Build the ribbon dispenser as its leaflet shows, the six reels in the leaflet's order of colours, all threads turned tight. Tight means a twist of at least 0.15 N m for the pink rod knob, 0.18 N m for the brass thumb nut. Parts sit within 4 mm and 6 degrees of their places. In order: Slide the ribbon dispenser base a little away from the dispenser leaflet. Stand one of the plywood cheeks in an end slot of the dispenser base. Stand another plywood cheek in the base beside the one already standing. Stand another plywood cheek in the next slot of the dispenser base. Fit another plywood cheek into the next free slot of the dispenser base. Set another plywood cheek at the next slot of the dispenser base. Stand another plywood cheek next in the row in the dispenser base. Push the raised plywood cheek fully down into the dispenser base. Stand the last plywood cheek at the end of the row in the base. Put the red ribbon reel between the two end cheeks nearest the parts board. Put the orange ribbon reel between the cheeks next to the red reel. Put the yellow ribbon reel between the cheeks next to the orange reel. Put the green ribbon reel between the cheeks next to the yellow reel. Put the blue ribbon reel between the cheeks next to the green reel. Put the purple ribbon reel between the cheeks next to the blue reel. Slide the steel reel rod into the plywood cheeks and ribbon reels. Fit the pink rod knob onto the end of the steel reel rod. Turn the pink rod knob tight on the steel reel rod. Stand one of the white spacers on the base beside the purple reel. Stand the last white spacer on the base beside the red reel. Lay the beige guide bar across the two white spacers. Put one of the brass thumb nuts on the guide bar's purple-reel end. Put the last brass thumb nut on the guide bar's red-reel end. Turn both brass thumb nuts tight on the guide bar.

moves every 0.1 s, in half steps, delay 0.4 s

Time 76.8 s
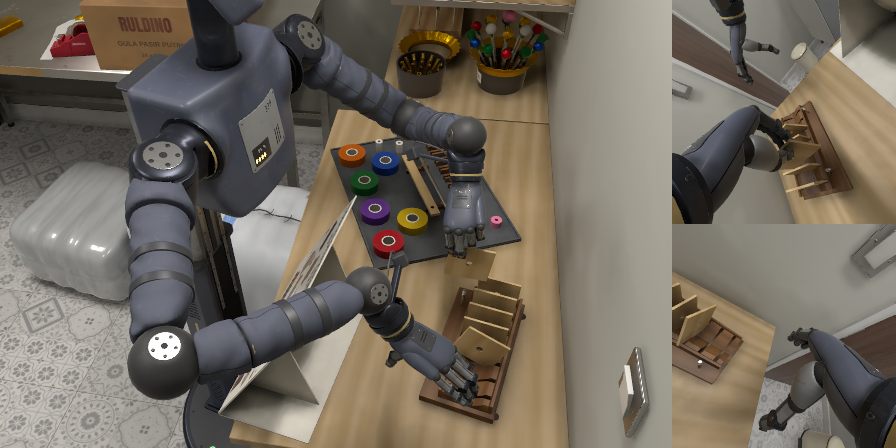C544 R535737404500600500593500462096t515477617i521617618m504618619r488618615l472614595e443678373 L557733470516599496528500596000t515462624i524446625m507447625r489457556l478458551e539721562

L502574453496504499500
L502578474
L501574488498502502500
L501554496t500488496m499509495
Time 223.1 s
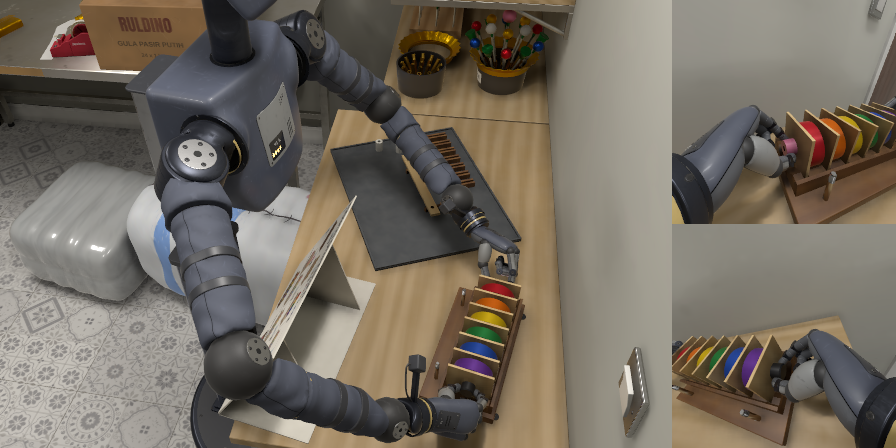C544 R556774419527558576592508461011t515529624i518565625m506544568r490540560l479539555e464691380 L583774483498564423416541536009t515471624i515436625m506456568r490460561l479460555e525728592

Lm500499498r499499498l500499498
hold
Rt501514496i500486496m500501500 Lt500486496i502515495r500499500l500500499
R498498502t500502500i500498500m500500501 L498498502t500498500i500503500m500501501r501501501l500501501
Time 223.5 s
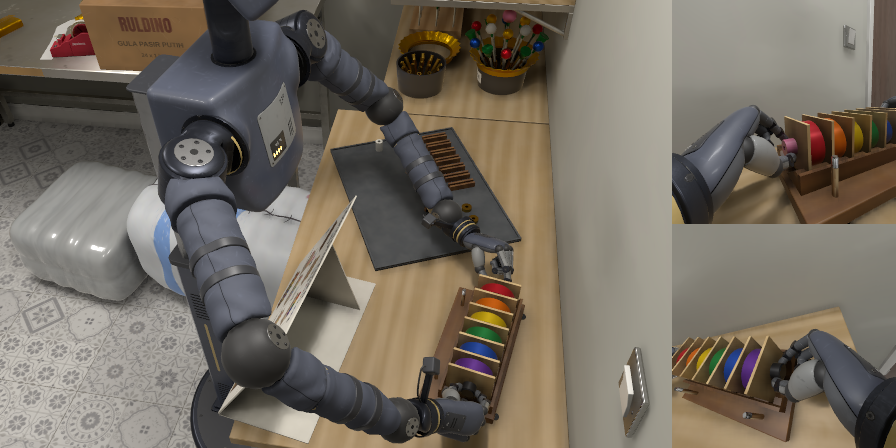C544 R556774419522557579591517462011t516529624i518565625m506544565r490541557l478540552e471685381 L582774483514553416430565529009t516470624i515435625m507456565r491460558l479459553e525728591

R497498504498500498500t500499500i500501500l500500501 L498498500502500509500t500501500i500499500m500501501
R497498504496500491500t500498500i501502500 L502498498511500527500t500502500i500497500
R497500504493500484500t500497500i501503500 L507496497520500545500t500503500i500497500m500500501
R496500501492500478500t501497500i501503500 L507494497524502555500t500505500i500495500m500500502r500500501l501500501
R496500499491500474500i501503500 L505496497526502564500m500500506r500501502l501501504e483522484
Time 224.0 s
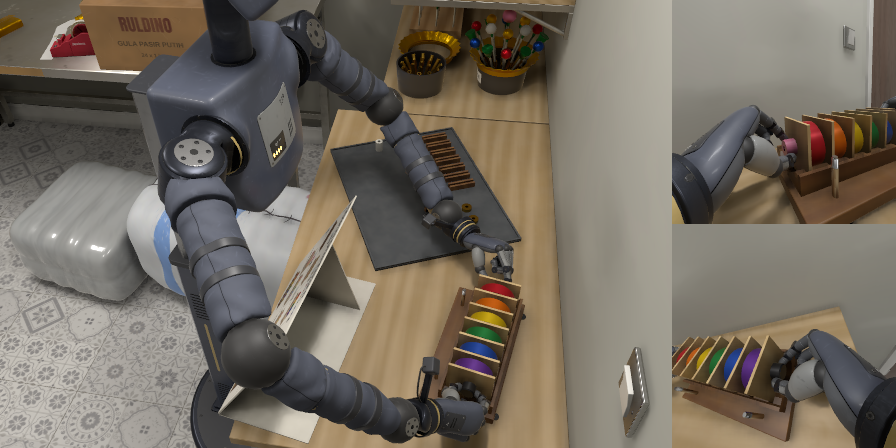C544 R556774419522557579591517462012t515528624i517566626m506544564r490541557l478541551e471685381 L582774483514553416429564529011t515471624i515435626m507456563r490459557l478459552e525728591

R496500499487500471500 L507498497532500575500i500498500m500500506r499499505
R496500501486500467500t499505500i497498500m500500510r500499509l501498507 L511502498537500584500t500495500i500506500m500500508r499499507l500501506
R495502503478500447500t499506500i497496500 L513502498536500580500t500494500r499499506
R494504501471500427500t499506500e465578532 L511504498530500567500t500494500i500507500
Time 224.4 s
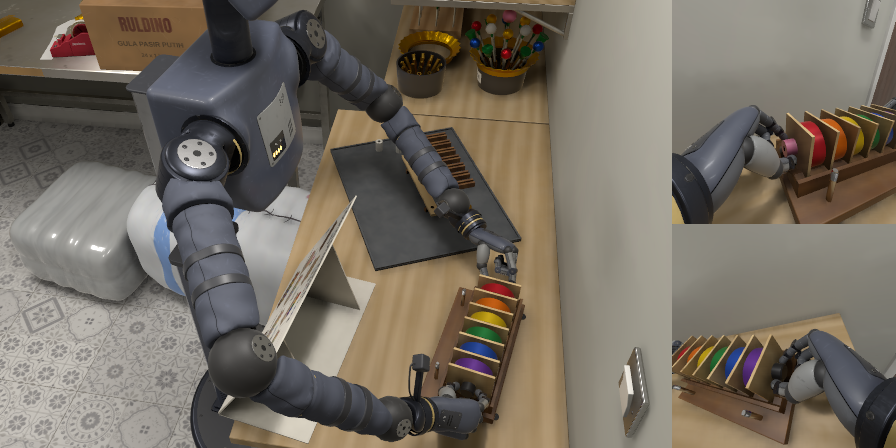C544 R556774419528558576592506462017t515525625i518569626m506544564r490541557l478541552e465690380 L583774483496564423415538536016t515475625i515431626m507456565r491460558l478460553e525727592

R492506500476502445500t500504500i499494500 L504502499519500540500t500495500i501505500
Rt500506498i500492498 Lt500493498i501509497m500500499r500500499l500500499
R502498502509500518500t501514495i502484495m500500497r500500498l500501498 L495500503494502480500t502485495i503517494m500500497r500500497l501500497
R506496501523500551500t502523492i504477492r500500497l501500497 L491500504482502454500t502481493i503520492
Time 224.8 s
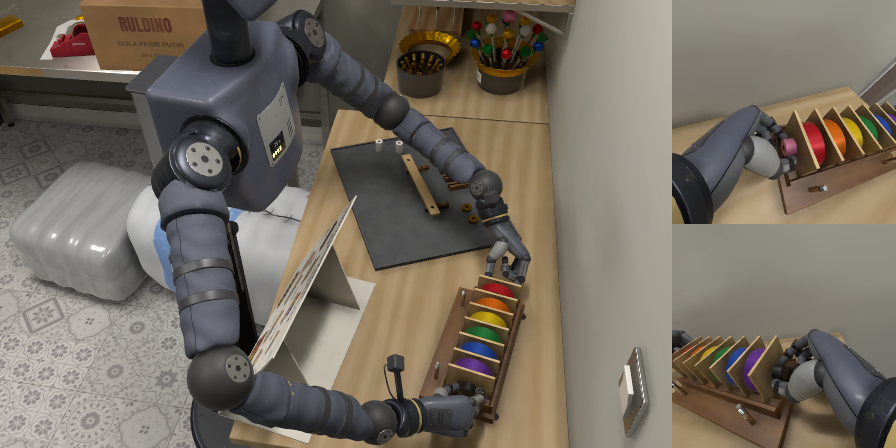C544 R556773419544557570590476463014t515527625i516569626m506543572r490540563l479539557e455702382 L583773482457567439410477538014t515473625i515433626m507457573r490460565l479461559e531727583

R504496499521500551500i504478492m500500497l501501497 L489498506471500429500t502478493i503521493m500500497r500500497l501499497
R502498498512500531500t502523492m500500497r500500497l501501497 L487498506463500416500t501478493i503521492m500500497r500500497l501499497e432532558
R500498500507500516500i503478492m500500497r500500497 L487500504463500418500m500500497e458512547
R500498500504500511500m500500497l500500498 L491502504469498429500i504522492m500500497r500500497l500500498e502482533
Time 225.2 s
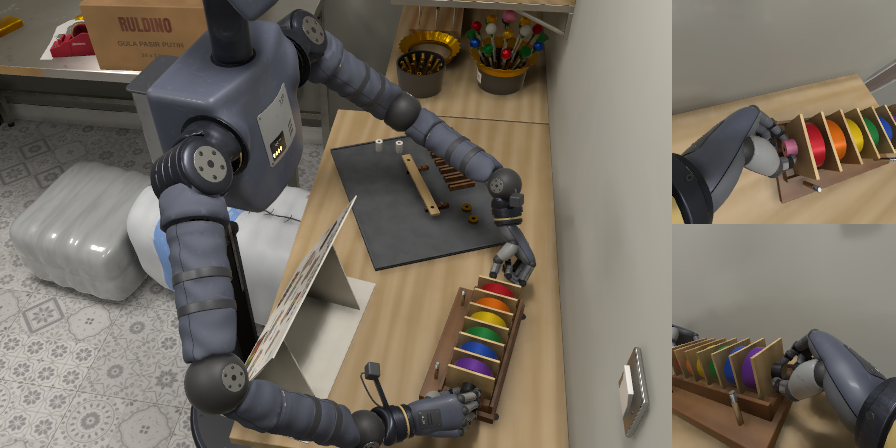C544 R556774419555553565583457465011t515529624i515567626m506544574r490540565l479539559e453708385 L583774482449565443414464536011t515472624i515436625m507457573r490460565l479461559e534725579

R502500500504498511500t503523492m500500497r500500497l500500498 L495504505475498438500m500500497r500499497l500500498e521474516
R502500498504500509500 L495504505476500445500
R500500498503500507500t502514496i502487496r500500499 L495502503480500457500t501487496i502513496r500500499
Rt500502500i500498500m500500501r500500501l500500501 L496500501490500478500t500498499i500502499m500500501r500501501l500500501
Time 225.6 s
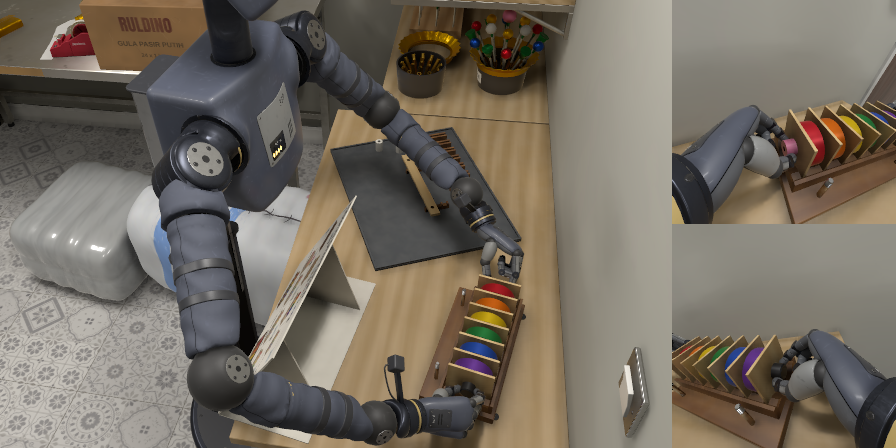C544 R556774419540558571591484461011t514529624i516566625m506544569r490540561l479540555e456700382 L582774483486568428411523539010t516471624i515436625m507456569r490460561l479460555e523730591

R500498500498500500500t500499500i500501500m500500502 L500500500500500502500t499501500i499499500m500500502
R500498500497500495500t500497500i500502500 L504496499509500526500t499503500i499498500
R498500500497500493500t500497500i500503500r500500501 L507496497518500544500t500504500i500497500r500500501
R498500500498500491500t500497500i500503500 L507496495524500555500t500505500i500495500m500500501r500500502l501500501
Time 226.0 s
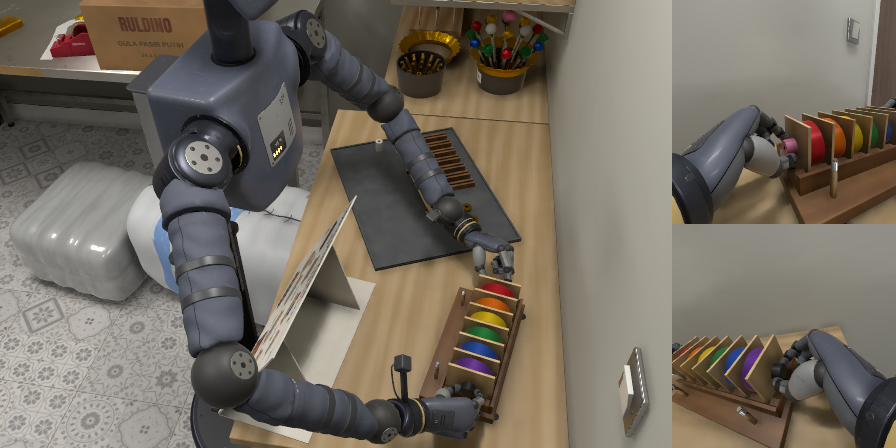C544 R556774419536558573592491461011t515529624i516566625m506544566r490540559l479540553e458697381 L582774483512555417427562531010t516471624i516436625m507456567r490459558l479460553e526727591

R500500500496500489500 L507496495526502564500t500503500m500500502l500500502e477526481
R498500502494500489500t500497500m500500501r500500501l500500501 L507496497532502575500r500500502e508510467
R498500502494500487500t500505500i499497500m500500506r500500506l500499505 L511500498537500584500t500496500i500504500m499500505r500500505l500501505
R498502500496500489500i499495500 L513502498536498580500t500495500i500506500
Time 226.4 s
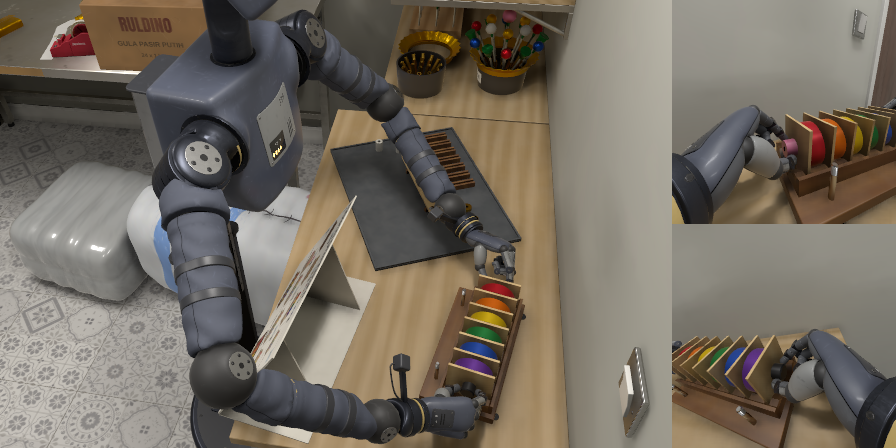C544 R556774419538558572592488461015t515526624i516569625m506544568r490540560l478540554e457698381 L583774483503561421419549534015t515474624i515433625m507456568r490460560l478460554e526727593

R500502500496500491500 L509504498530500567500
Rt501502499i500498499 L502502498519502540500t499496500i500506500
R500500502500500500500t501509497i501491497m500500499r500500499l501500499 L500498500506502511500t500499500i500503499
R500498500504500509500t502518495i503483495m500500497r500500497l501500497 L495500503492500478500t501490498i502512497m500500498r500499498l500499498
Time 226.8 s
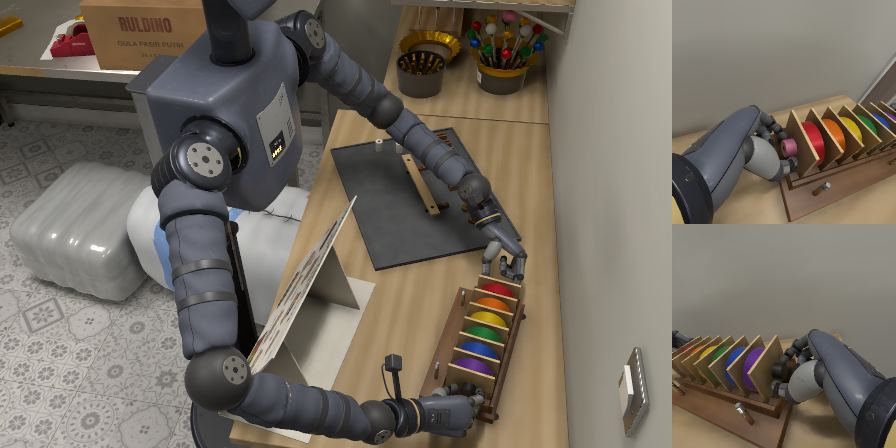C544 R556773419543557570590479462018t514524625i516571626m506544570r491540562l478540556e455701382 L583773482467569435408493539019t515477624i515430626m507457571r490460563l478460557e528728586

R502498500509500518500t502522493i503478493 L493500505481500452500t502482494i503519493m500500497r500500497l501500497
R502498500513500527500m500500497r500500497l501500497 L489498506471500429500t502478493i503522492m500500497l501500497
R502498500514500533500i503479493m500500497r500500497l501500498 L487498506464500414500i503521492m500500497r500500497l501499497
R502498498512500531500t503522492m500500497l500500498 L487500504465500418500t501478493i504522492m500500497r500500497l501500497
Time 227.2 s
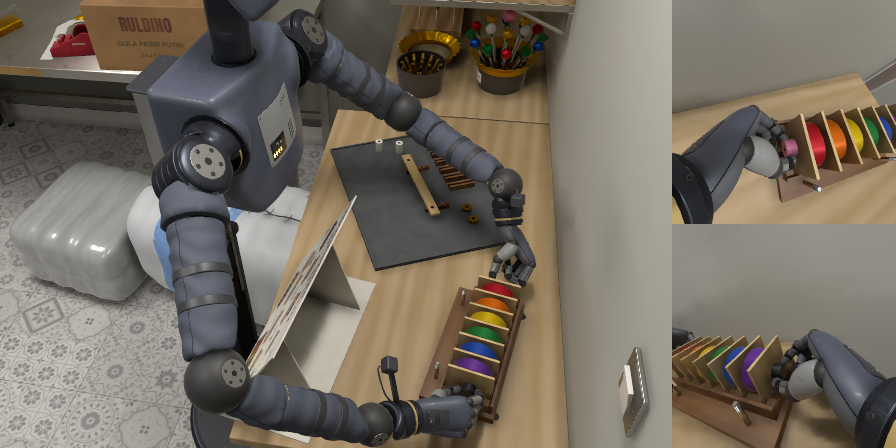C544 R556774419545557569589475462012t515528624i515568625m506544574r490540566l479539559e454703382 L583774482446563444416459536013t515473624i515435626m506457574r490460566l479461560e536724578

R504500499511500527500m500500497r499500497l500500498 L491502504471498429500m500500497l500500498e508478534
R504500499510498524500m500500497r499500497l500500498 L495504505473498440500m500500497r500500497l500500498e530470516
R504500499508498522500 L497504506476500446500
R502500498505500515500m500500497r500501497l500501498 L493502503482502458500m500500497r500499497l500499498
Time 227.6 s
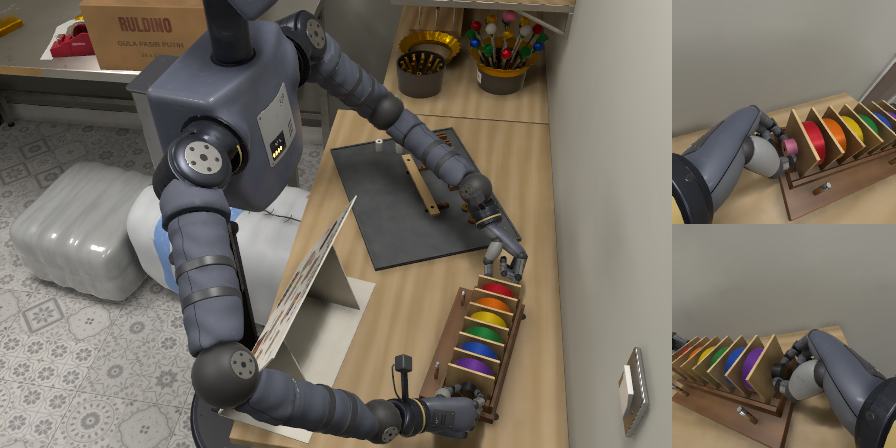C544 R556774419534558574592495461011t514530624i515566625m507544570r491540562l479539555e459696381 L583774483478569431408509539010t516471624i515436625m506456571r490460563l479461557e524730588

L496500501490500478500
R498498500 Lm500500497l500499498
Rt502521493m500501498r500501499l500501499 Lm500499498r499499498
hold
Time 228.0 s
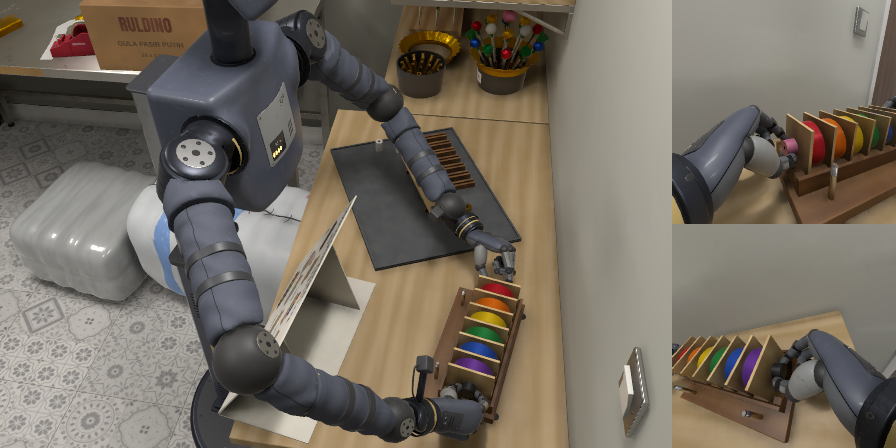C544 R556774419523558578591514462010t515530624i516566625m507544566r490540559l479539553e469687381 L582774483508558419424556532010t516471624i516436625m506456567r491460559l479460554e526727592

hold
Rr500501499l500501500 Lm500499499r500498499l500499499
hold
hold
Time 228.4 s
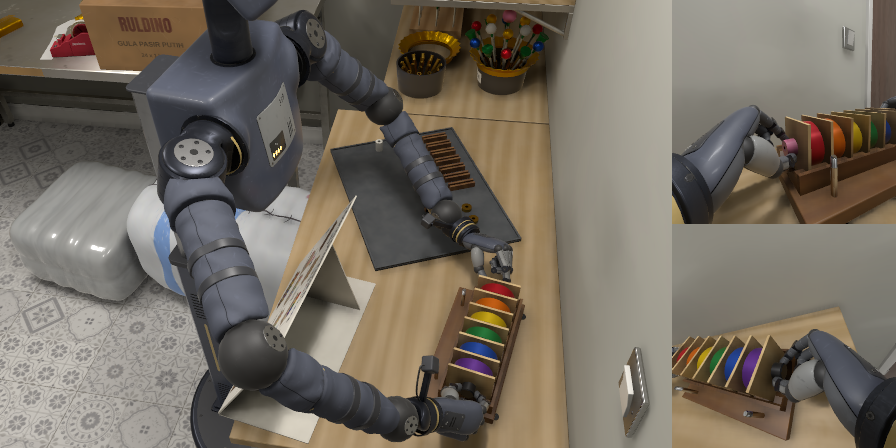C544 R556774419522558579591517462010t515530624i516567625m507544564r490541557l479540551e470685381 L582774483514553416430565529010t516471624i516436625m506456564r490459557l479459552e525728591

R500498500t501512497i501488497 Lt501488497i502513496
R500498500500500498500t500501500i500499500 L500498500501500504500t500499500i500501500r500501500
R500498502497500493500t500499500i500501500 L502498498508500520500t500501500i500499500l500501501
R498498502494500487500t501498500i501503500 L504496499517500540500t500502500i500497500
R495500503490500478500t500497500i500503500 L507496497522500553500t500503500i500497500
R496500501489500471500i500502500 L505496495525502560500t500504500i500495500m500501503r500501502l500500501e480522488
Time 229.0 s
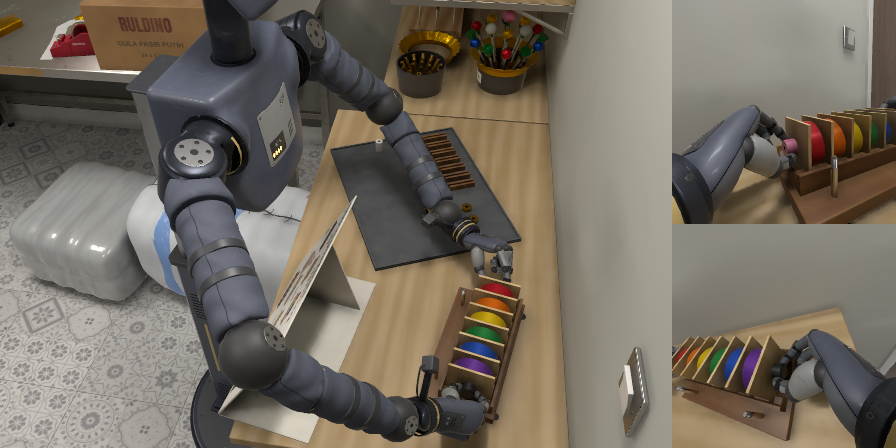C544 R556774419522558579591517462012t514529624i515567625m507545563r490542556l478542551e470685381 L582774483513553416429564529011t516472624i516436625m506455563r490457556l478458551e525728591

R496500499486500467500t500496500m500500501r500499501l500499501 L505496495529502571500t500504500m500502507r500501506l500500502e497516471
R496500499484500464500m500499503r500499502l500499502 L511500498535500582500t500502500m500502507r500501505l501502505
R494502499485500462500t501505500i500496500m500499511r500498510l501497509 L515504499538500580500t499494500i499505500m500501509r500501508l501502507
R496502499485500462500t501505500l501498508 L511504498533500571500t499494500i499505500
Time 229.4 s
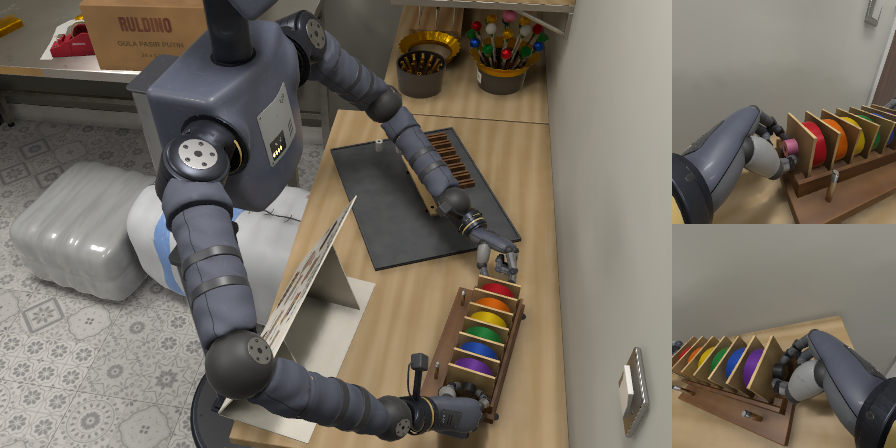C544 R556773419529559576592504462016t515526624i515570625m507545563r490542556l478542551e464690380 L583774482495564424414536536016t516475624i516433626m506455563r490458556l478459551e525727593

R498502502489500471500t500505500 L504502499523502551500t500494500i500506500
Rt500499500i500496500 L500500500512502525500t500495500i500505500
R502500502503500505500t500504499i500496499 L497500504498500491500t501493498i501509498m500499499
R504498503508500522500t501513497i502488497m500500498r500501498l500501498 L493500505485500461500t502484495i503517494m500500497r500500497l501499498
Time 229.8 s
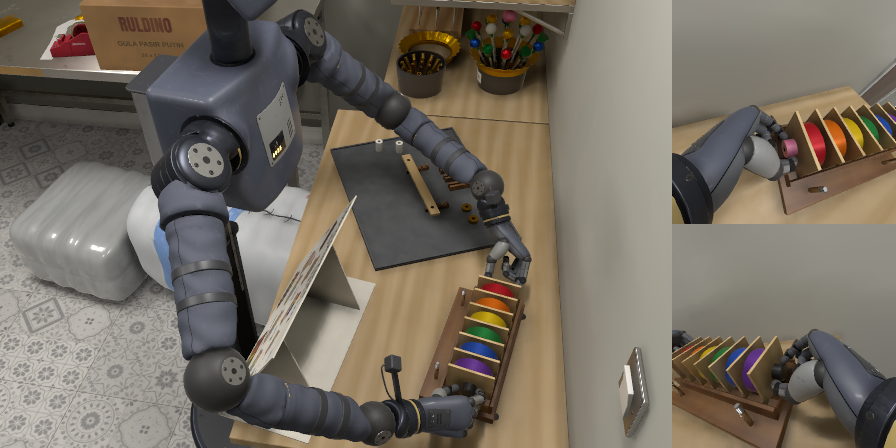C544 R556773419544557569590475463015t515526624i515569625m507543570r490540562l478539556e455701382 L583774482457567440411476537015t515475624i515432626m506457572r490460564l478461557e530727584

R504498503512500533500t502522493i503481493m500500497r500500497l501500497 L491500504474500436500t503478492i504523491
R502498500517500538500t502523492i503480493l501500497 L489498504465500418500t501479493m500500497r500500497l501500497
R504498501517500538500t503523492i503479493m500500497r500500497l501500497 L487498504463500416500t501478493i503522492m500500497r500500497l500500498
R504500499514500535500m500500497r500500497 L489500504468500425500m500500497r500500497l500500498
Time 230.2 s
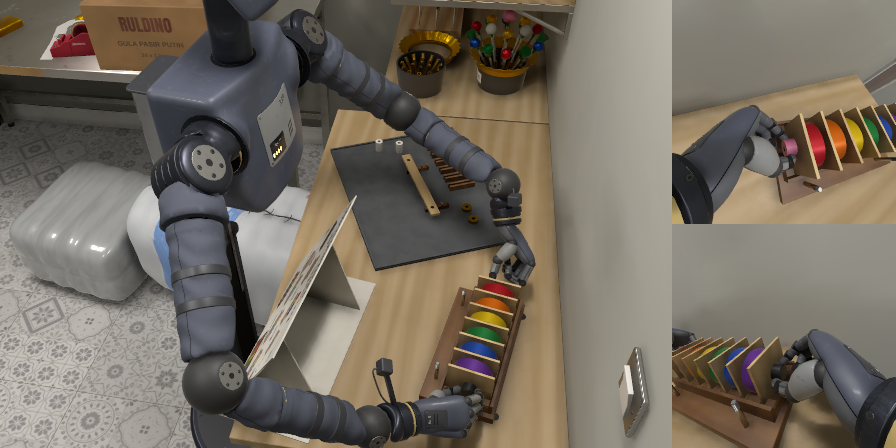C544 R556774419547556568588471463013t515527624i515567625m507544574r490540566l479539560e453705384 L583774482450565443413466536011t515472624i515435626m506456574r490460566l479461559e535724579

R504500499510500531500m500500497r500500497l500500498 L493504505474498436500m500500497r500500497l500500498e524470523
R504500499510500524500t504522493m500500497r500500497l500500498 L497504506476498444500
R502500498508500520500t503517495i502484495 L493504505478500453500t501483495i503517495m500500498r500500498l500500499
Rt500506499i500495499m500500501r500500501l501500500 L495502503487500471500t500494499i501506499m500500501r500499500
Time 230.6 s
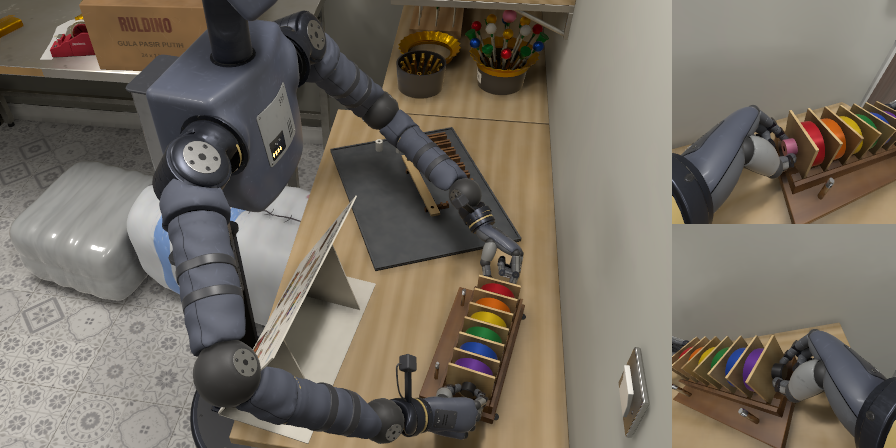C544 R556773419532558575592499461011t514529624i516566625m507544570r490540562l479539556e459696381 L582774482488567427411526538010t515471624i515436625m506456570r490460562l479460556e523730590

R500498502500498502500t500499500i500501500l500500501 L498500502495500493500t500501500i500499500r500500501l500500501
R498500502497498493500t500498500i500502500 L502498500506500520500t500503500i500499500
R498500502495500485500t500497500i500503500l500500501 L506496499517500540500t500504500i500497500
R497500504490500478500 L507494497522500553500t500504500i500497500
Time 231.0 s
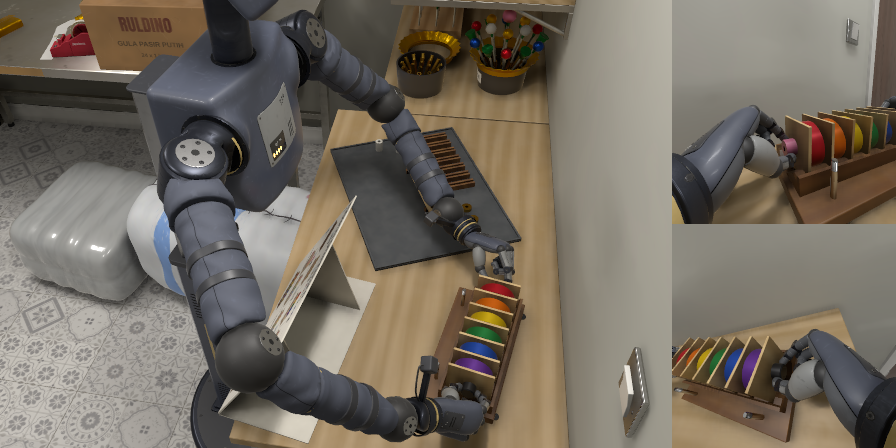C544 R557773419523558579591517461011t515529624i517566625m507544567r491540559l479539554e468687381 L582774483512554417428562530010t515471624i515435626m507456567r491460559l479460554e526727591

R496498501487500471500i500502500 L505494495525502560500t500504500i500496500m500500502r500500502l500500502e474526487
R494500501486500467500t500497500i499500500m500500502r500500502l500500502 L505496495529502571500r499499504l500501502e495518471
R494500499486500465500m500500503 L513500498536500580500t500501500m500500502l500501504
R498502500485500462500t501506500i499493500m499500505r499500505l500500504 L515502499536500580500t500494500i500507500m500500504r500500504
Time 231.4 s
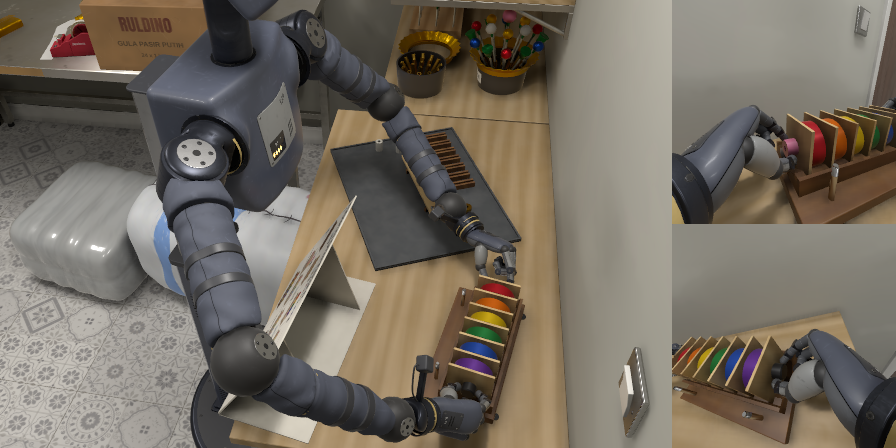C544 R556773419526558577592509462015t514526624i516569625m507544569r491540561l479539555e467688380 L583774483502562421418547534015t515475624i515433626m507456569r491460560l479460555e526726592

R498502500485502462500t501506500i500496500 L511502498533500573500t500494500i500507500
R498502502489502473500i500496500 L504504499524502554500i500507499
Rt500504499i500496499m500500501 Lt500496499i500505498
R500498502503498505500t500512497i501487497m500500498r500501498l500500498 L498500502498500491500t502487497i502513496m500500498r500499498l501499498
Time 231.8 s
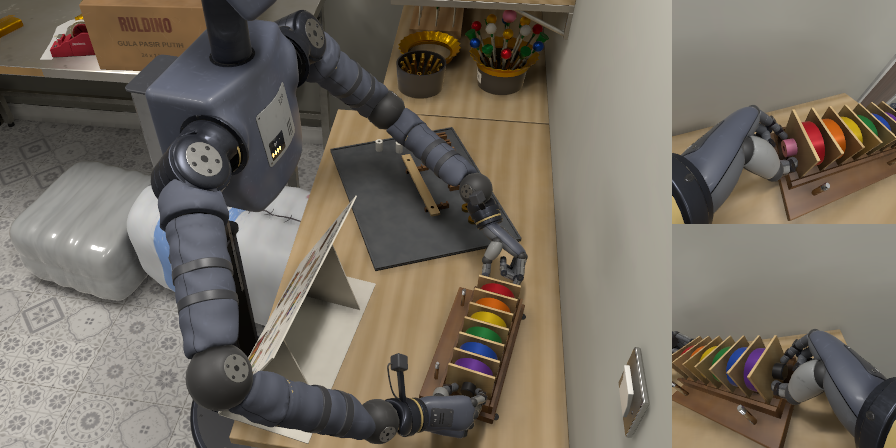C544 R556773419540558571591483463018t514524624i515570625m507544571r491540563l479539557e456700381 L583773482466569436408491538019t515477624i515429626m507456571r490459564l478461558e527729587

R502498502508498520500t501520493i503479493m500500497r500500497 L493498503485500461500t502479493i503521493m500500497r500500497
R504498501512500531500t501518494i503481494m500500497l501500497 L491498504474500436500t503477492i504522492m500500497l501499497
R504500501517500538500t501511497i502488497m500500497r500500497l501501497 L489498506465500418500t502478493i504523492m500500497r500500497
R504500499517500538500t501508498i501491498m500500497r500500497 L487498506463500416500m500500497r500500497l500500498
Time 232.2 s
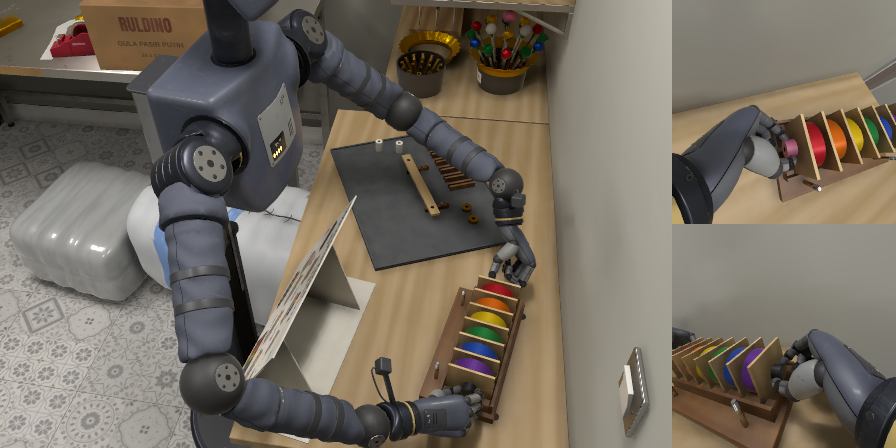C544 R556774419549555567587467463012t515528625i515567625m506544574r490540566l479539560e452706384 L583774482446563444416459536014t515474625i515435625m507456574r490460566l478461559e536723578

R504500499514500535500t501509497i501490497m500500497l501500498 L489502504468500425500t500480494m500500497l500500498
R504500501510500531500m500500497r500500497l500500498 L493504503472498436500m500500497r500500497l500500498e524472523
R504500501510500524500t501510497m500500497l500500498 L497506504476498444500
R502500498508500520500t501510498i501492498m500500497r500501497l500500498 L493504503478500453500m500500497r499500497l500499498
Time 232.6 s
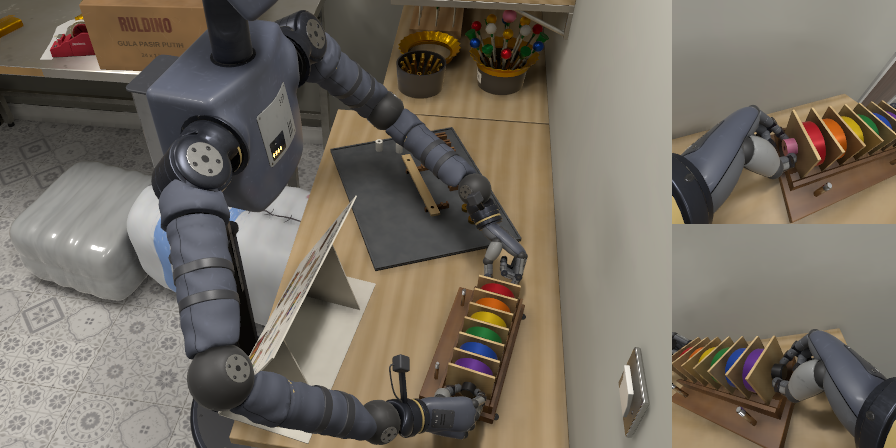C544 R556773419536558573592492462011t515529624i515566625m506544570r490540562l479540556e456699381 L583774483479569431409510539010t517471624i516435625m507456570r491460562l479460556e526729588

Rt501511498i501491498m500500497l500501498 L493500503487500471500
R498500500501498504500m500501498r500501498l500501498 L496500501494500489500m500500497r500499498l500499498
R498500500m500501498r500501498
Rl500501499
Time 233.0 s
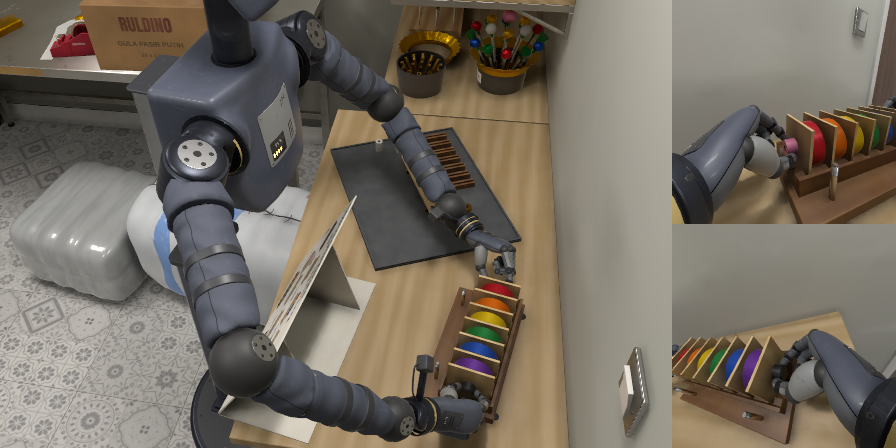C544 R557773419524558578591514461012t514527624i515565625m506544566r490540559l479540553e466689380 L583774483509558419424557532011t516472624i516436626m507456567r491460559l479460554e526727592

Lm500499499r499499499l500499499
Rr500502499
hold
R500502500 Lr500499499
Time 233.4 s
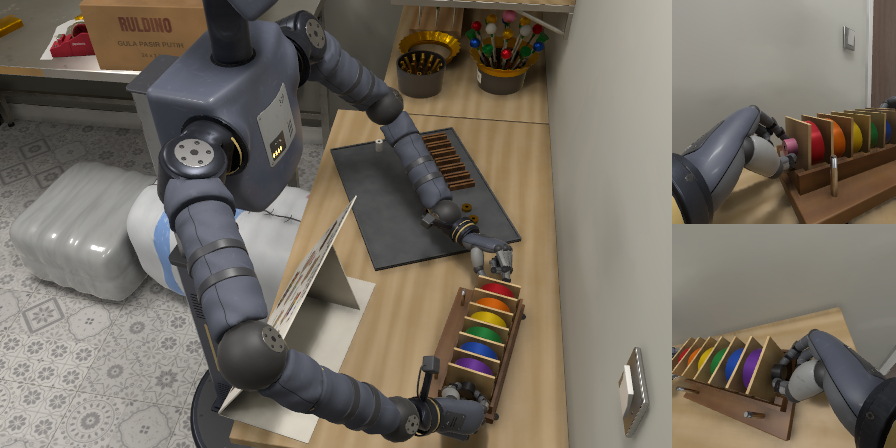C544 R556773419522557579591517462012t514528624i515566625m506545563r490541557l478541551e469686381 L582774483514553416429565529011t516472624i516436626m507456564r490459557l478459552e526728591

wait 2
Rt501509498i502492498 Lt500484495i502517494
R500500500498500498500t500503499i500497499 L500498498501502504500t500494499i500506499
R500500502497500493500t500499500i500501500 L502498498507500516500t500501500i500499500
R498500502496500489500t500498500i500502500 L504498499514500531500t500502500i500498500
R496500501493500484500t500497500i500504500 L504498499518500544500t501503500i501497500
R498500502492500480500t500497500 L505496495523500551500t501504500i501497500
R498500502491500474500 L505496495527502560500t500504500i500495500m500501505r500501504l501502503e476528477
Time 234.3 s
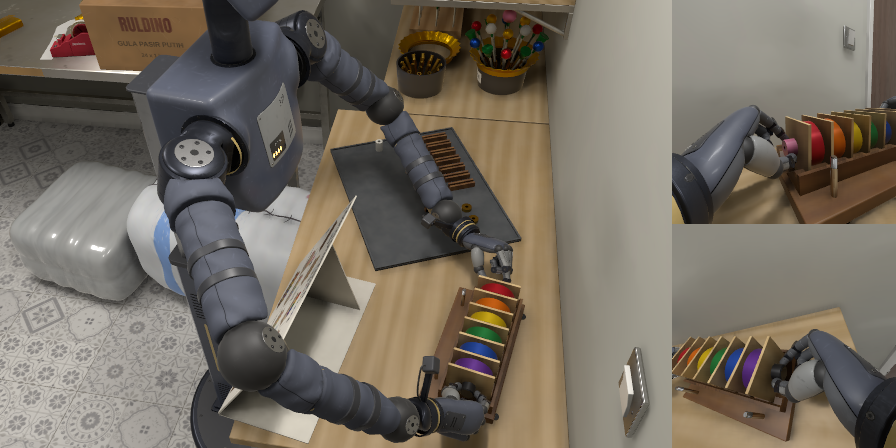C544 R556773419522558579591517462013t515528624i515566625m506545563r490543556l478542551e469686381 L582774483513553416429563530012t516472624i516435626m507455563r490458556l478458551e526728591

R496500499487500471500t500498500m500499503r500499502l500499501 L506500499529502571500t499502500i499497499m500502507l500501502
R496500499486502469500m500499506r500497503l500500503 L513500498534500578500m500502508r500500505l501502505
R498500502486502465500t500504500i500498500m500499511r500497510l501497509e465546514 L513504498536500580500t499496500i499504500m499500507r500501507l501502507
R496502501488500467500t500505500i500496500 L511504498531500571500t499495500i499508500
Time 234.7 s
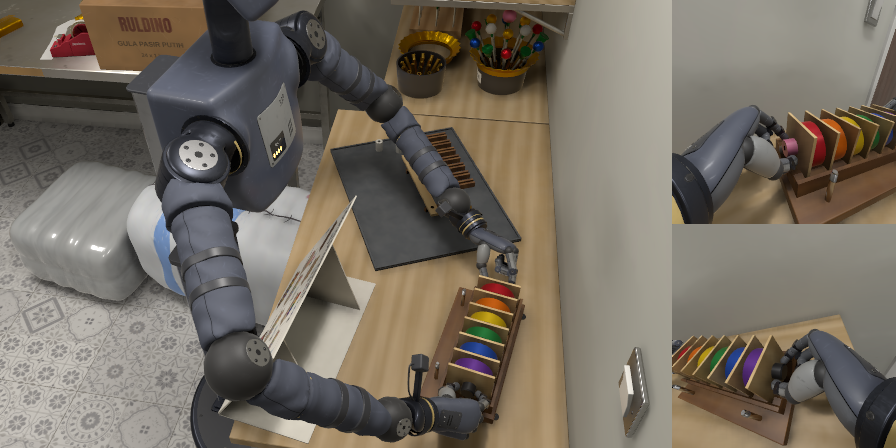C544 R556774419528559576592505462018t515525624i515570625m506545563r490543556l478542551e463692380 L583774482495565424414536536017t516476624i516432626m507455563r490458556l478458551e524729592

R498502500489500471500t500505500l501498505 L504504499526500556500i500506500
R498502502493500482500t500504500i500496500 L502500500516502532500t500496500i500506500
R500500502499500496500t500499500i500496500 L500498502505502507500i501504499
R502498502506500513500t501506499i501494499 L495500503492500478500t502488497i502513496m500500498r500500498l500499498
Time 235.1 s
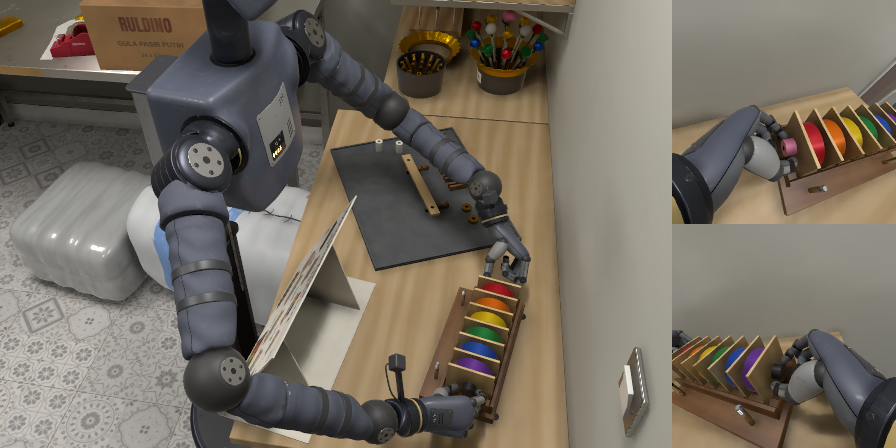C544 R556773419542558570590480462018t515524624i515570625m506543569r490540560l478541554e454702382 L583774482458567439410478538019t516477624i515429625m507457572r490459562l479461556e531727583

R504498501511500527500t501515496i502486496m500500497r500500497l500500498 L493500503479500451500t502480494i503520493m500500497r500500497l500500497
R504498501516500536500t502524492i503480493l501500497 L489498504468500425500t502477492i503521492l501500497
R504498501517500540500t503523492m500500497r500500497 L487498506461500407500t502477492i503522492m500500497r500500497l501500497
R502498498515500538500t504523492i503479493m500500497r500500497l501501497 L486500508464500414500m500500497r500500497
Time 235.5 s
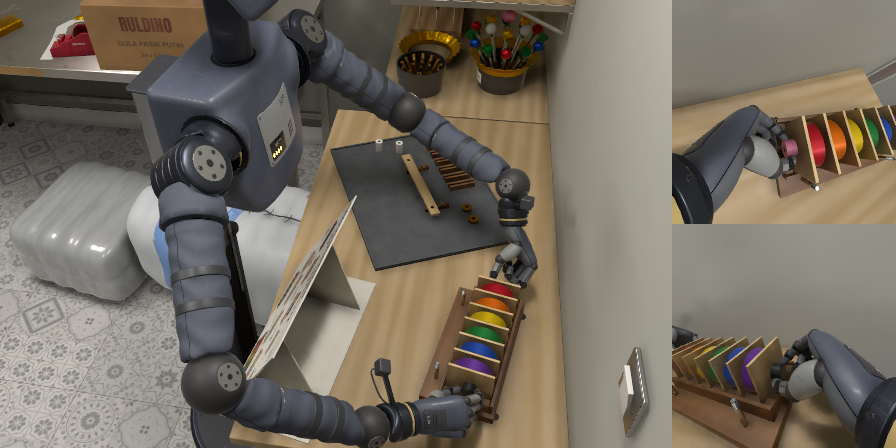C544 R556774419549555567587467464013t515527625i515567625m506543574r490540566l479539560e452706384 L583774482441560447420451534013t515474625i515434626m506457574r490460566l479461560e538723575

R504498499512500533500m500500497r500500497 L489502504469500429500m500500497l500500497
R504500499511500529500t504522493m500500497r500500497l500500498 L495504503475498440500t501478493m500500497r500500497l500500498e526468525
R504500499510498522500m500500497r500500497l500500498 L497504506477498449500
R500500498507500516500t502511497i502489497m500500499r500500499l500500499 L493502503483500462500t500489497i502511497m500500499r500500499
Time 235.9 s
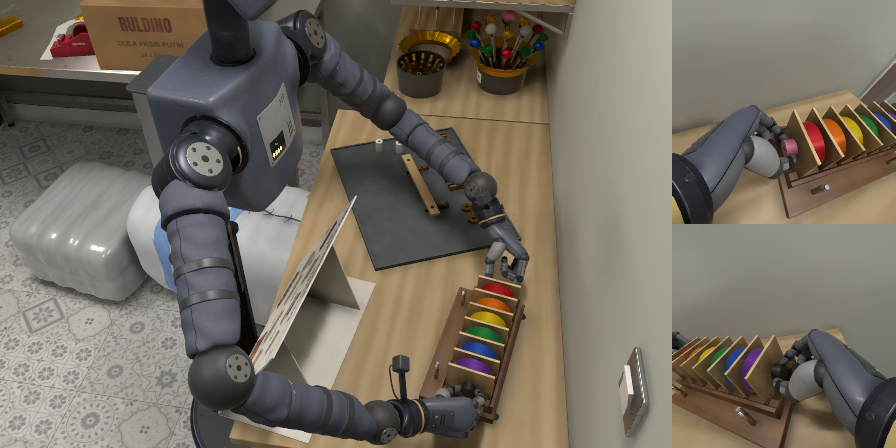C544 R556774419536558573592492461011t514529624i515566625m506543571r490540563l479539557e458698381 L583774482473570433408502539011t516472624i515436625m506457571r490460563l479461557e525730587

Rt500501500i500501500m500500502r500500501l500500501 Lt499500500i500499500m500500502r500500501l500500501
R498500502498500498500t500499500i500502500m500500502 L500500500503500507500t500501500i500498500m500500502
R498500502494498489500t500498500i499503500 L504500499511500527500t500502500i500497500
R498502502491498482500t500497500i500503500 L507498497518500544500t500503500i500497500r500500501
